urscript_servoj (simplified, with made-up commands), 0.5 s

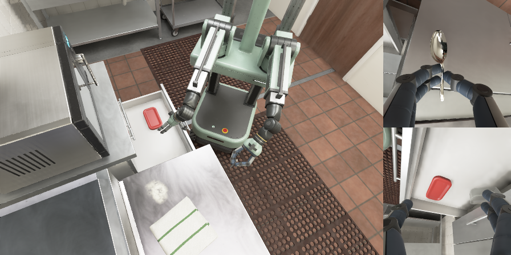R joints -1 78 101 -29 -88 19, 527 -280 211, -13 -48 -87, 97 -26 0, 118, tips 0 -68 146, 12 67 147, -12 67 147. L joints 8 79 33 42 -42 -145, 657 144 285, 69 -36 -63, 44 90 -3, 1, tips 0 1 142, 12 -15 148, -12 -18 147. Torso joints 473. Camera 1086 20 1239, -49 -14 -86, -35 94 5
right: servoj([-0.0146, 1.3695, 0.101, -0.5010, -1.5340, 0.3373])
right: rq_move(17)
right: set_thumb([0.000, -0.068, 0.146])
right: set_index([0.012, 0.067, 0.147])
right: set_middle([-0.012, 0.067, 0.147])
left: servoj([0.1369, 1.3780, 0.033, 0.7276, -0.7372, -2.5319])
left: rq_move(254)
left: set_thumb([0.000, 0.001, 0.142])
left: set_index([0.012, -0.015, 0.148])
left: set_middle([-0.012, -0.018, 0.147])
set_torso([0.473])

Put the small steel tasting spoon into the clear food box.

right: servoj([-0.0145, 1.3748, 0.100, -0.5002, -1.5385, 0.3348])
right: rq_move(16)
left: servoj([0.1372, 1.3842, 0.033, 0.7224, -0.7421, -2.5255])
left: rq_move(255)
left: set_thumb([0.000, 0.000, 0.140])
left: set_index([0.012, -0.013, 0.147])
left: set_middle([-0.012, -0.016, 0.147])
set_torso([0.421])
